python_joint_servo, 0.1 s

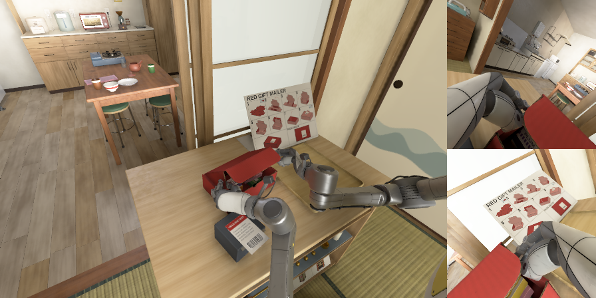R joints 25 23 -57 105 -36 -76 153, 649 -63 119, 78 49 -40, 54 -84 0, 2, tips 17 42 134, 27 61 136, 7 59 135, -11 46 60. L joints 9 19 -38 111 -43 -71 141, 626 176 120, 85 -34 -40, -38 -93 -1, 1, tips 17 -39 135, 27 -57 136, 6 -55 134, -11 -46 60. Torso joints 705. Base. Camera 195 460 667, 67 -44 -60, -54 -84 1
right.servo_j([0.430, 0.407, -0.989, 1.835, -0.627, -1.323, 2.675])
right.gripper.move(0.002)
right.move_thumb(0.017, 0.042, 0.134)
right.move_index(0.027, 0.061, 0.136)
right.move_middle(0.007, 0.059, 0.135)
right.move_ring(-0.011, 0.046, 0.060)
left.servo_j([0.158, 0.334, -0.662, 1.939, -0.744, -1.231, 2.463])
left.gripper.move(0.001)
left.move_thumb(0.017, -0.039, 0.135)
left.move_index(0.027, -0.057, 0.136)
left.move_middle(0.006, -0.055, 0.134)
left.move_ring(-0.011, -0.046, 0.060)
torso.move(0.705)
base.move(0.000, 0.000, 0.000)

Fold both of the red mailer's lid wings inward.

right.servo_j([0.432, 0.409, -0.990, 1.839, -0.613, -1.318, 2.666])
right.gripper.move(0.000)
right.move_thumb(0.017, 0.042, 0.135)
right.move_index(0.027, 0.062, 0.136)
right.move_middle(0.007, 0.060, 0.135)
right.move_ring(-0.011, 0.046, 0.061)
left.servo_j([0.160, 0.338, -0.665, 1.941, -0.726, -1.226, 2.451])
left.gripper.move(0.000)
left.move_thumb(0.019, -0.056, 0.130)
left.move_index(0.023, -0.047, 0.132)
left.move_middle(0.006, -0.053, 0.133)
left.move_ring(-0.011, -0.046, 0.061)
